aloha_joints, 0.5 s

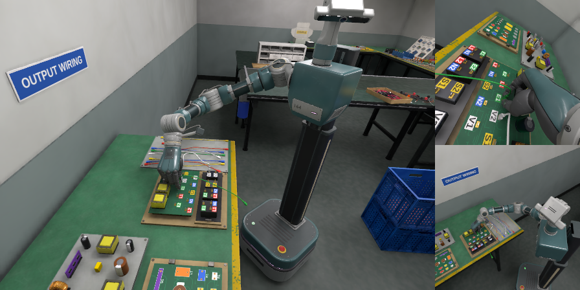R joints 56 38 -54 78 80 -58 -13, 636 -102 845, -7 17 -98, 74 67 7, 0, tips 12 37 123, 17 55 126, 7 45 63, -10 43 56, -22 42 51. Torso joints 652. Base. Camera 942 457 1425, -55 -64 -54, -78 62 5
[0.972, 0.659, -0.951, 1.362, 1.392, -1.011, -0.227, 0.00, 0.012, 0.037, 0.123, 0.017, 0.055, 0.126, 0.007, 0.045, 0.063, -0.010, 0.043, 0.056, -0.022, 0.042, 0.051, 0.652, 0.000, 0.000, 0.000]

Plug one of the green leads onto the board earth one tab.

[0.982, 0.659, -0.951, 1.363, 1.395, -1.031, -0.222, 0.00, 0.017, 0.054, 0.116, 0.020, 0.038, 0.117, 0.007, 0.045, 0.066, -0.010, 0.042, 0.060, -0.022, 0.041, 0.054, 0.652, 0.000, 0.000, 0.000]
